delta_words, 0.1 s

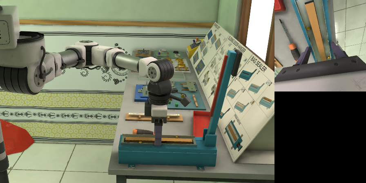R 73 519 955, 0 100 0, -3 0 -100, 68. Base. Camera 1423, 0 36 93, 100 -1 0

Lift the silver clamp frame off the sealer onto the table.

R left 1 down 9 tipaway 0 B500500500
